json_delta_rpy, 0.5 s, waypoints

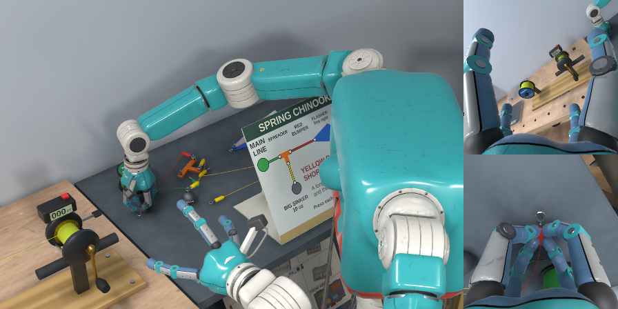R 588 -292 12, 0 0 -100, 63 -77 1, 8, tips 0 -10 120, 11 0 121, 0 11 122, -11 0 122. L 394 322 431, 66 -75 -7, -74 -67 5, 126, tips 0 73 123, 73 0 123, 0 -73 123, -73 0 123. Base. Camera 278 1261 1258, 4 -82 -57, -100 -3 -3

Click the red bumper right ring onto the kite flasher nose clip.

{"right": {"position": {"x": -22.5, "y": -92.9, "z": 148.4}, "rotation": {"roll": -7.1, "pitch": -20.4, "yaw": 8.9}, "grip": 0.00, "thumb": {"thumb_x": 0.0, "thumb_y": 20.0, "thumb_z": -14.0}, "index": {"index_x": -30.0, "index_y": 0.0, "index_z": -25.0}, "middle": {"middle_x": 0.0, "middle_y": -30.0, "middle_z": -25.0}, "ring": {"ring_x": 31.0, "ring_y": 0.0, "ring_z": -25.0}}, "left": {"position": {"x": 0.1, "y": -0.1, "z": 0.0}}, "base": {"forward": 0.2, "left": 0.0, "turn_left": 0.0}}
